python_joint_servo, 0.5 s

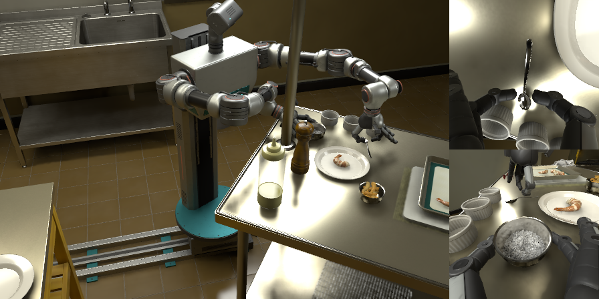R joints 100 0 -101 119 -160 86 12, 507 148 38, 85 44 -29, 47 -88 3, 76, tips 0 -49 145, 23 85 142, 0 44 147, -23 84 142. L joints 98 25 -91 50 -94 98 -107, 706 257 33, 2 14 -99, -66 -74 -12, 21, tips 0 21 129, 23 -100 132, 0 -18 131, -23 -100 132. Torso joints 635. Base. Camera 1434 -1106 1058, -62 51 -60, 64 77 0
right.servo_j([1.752, 0.001, -1.768, 2.075, -2.786, 1.493, 0.218])
right.gripper.move(0.076)
right.move_thumb(0.000, -0.049, 0.145)
right.move_index(0.023, 0.085, 0.142)
right.move_middle(0.000, 0.044, 0.147)
right.move_ring(-0.023, 0.084, 0.142)
left.servo_j([1.707, 0.443, -1.592, 0.875, -1.637, 1.718, -1.876])
left.gripper.move(0.021)
left.move_thumb(0.000, 0.021, 0.129)
left.move_index(0.023, -0.100, 0.132)
left.move_middle(0.000, -0.018, 0.131)
left.move_ring(-0.023, -0.100, 0.132)
torso.move(0.635)
base.move(0.000, 0.000, 0.000)

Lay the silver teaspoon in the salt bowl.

right.gripper.move(0.061)
right.move_thumb(0.000, -0.044, 0.145)
right.move_middle(0.000, 0.036, 0.147)
right.move_ring(-0.023, 0.085, 0.141)
left.servo_j([1.689, 0.438, -1.557, 0.821, -1.590, 1.715, -1.876])
left.move_index(0.023, -0.103, 0.128)
left.move_ring(-0.023, -0.104, 0.128)
